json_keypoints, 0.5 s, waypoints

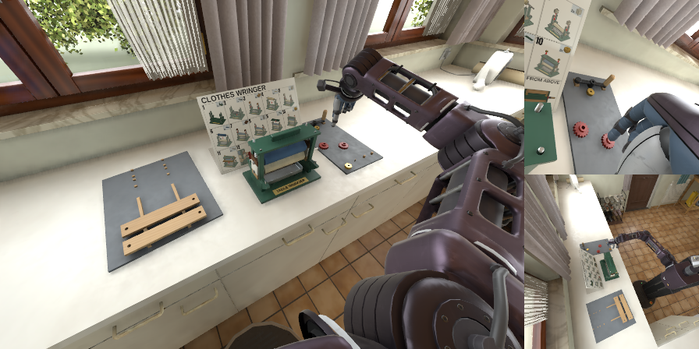R 499 -503 247, 3 0 -100, 71 -71 2, 27, tips 13 12 105, 13 66 105, 5 37 62, -8 34 56, -18 33 50. Base. Head -28 46. Camera 121 -41 559, 61 -32 -72, -47 -88 0
{"arm": {"points": [495.7, -502.9, 366.5, 482.4, -485.9, 246.2, 515.8, -519.3, 247.0], "thumb": [12.6, 11.7, 104.6], "index": [13.1, 66.3, 105.1], "middle": [5.3, 36.6, 61.9], "ring": [-8.3, 33.8, 56.0], "little": [-18.0, 33.3, 50.1]}, "base": [0.0, 0.0, 0.000], "head": [-0.487, 0.803]}

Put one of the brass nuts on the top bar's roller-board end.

{"arm": {"points": [464.9, -608.7, 326.6, 460.5, -587.2, 206.5, 470.1, -631.1, 206.7], "thumb": [12.6, 13.7, 104.6], "index": [13.1, 65.7, 105.1], "middle": [5.3, 36.6, 62.9], "ring": [-8.4, 33.6, 55.4], "little": [-18.0, 32.3, 50.1]}, "base": [0.0, -0.1, 0.000]}
